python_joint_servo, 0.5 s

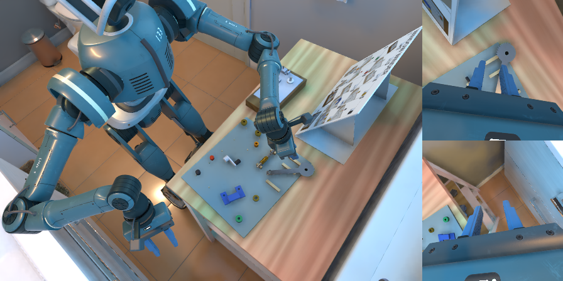R joints 33 71 -24 125 -122 95 67, 434 -380 159, 41 -19 -89, -49 -87 -4, 41. L joints 74 12 -77 76 -132 98 95, 577 75 91, 34 25 -91, 60 -80 0, 28. Torso joints 364. Base. Camera 676 -365 894, -37 36 -86, 82 57 -12
right.servo_j([0.573, 1.245, -0.418, 2.175, -2.131, 1.667, 1.175])
right.gripper.move(0.041)
left.servo_j([1.293, 0.217, -1.346, 1.330, -2.305, 1.708, 1.657])
left.gripper.move(0.028)
torso.move(0.364)
base.move(0.000, 0.000, 0.000)

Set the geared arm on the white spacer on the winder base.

right.servo_j([0.572, 1.246, -0.417, 2.175, -2.130, 1.665, 1.174])
left.servo_j([1.269, 0.081, -1.376, 1.091, -2.346, 1.592, 1.622])
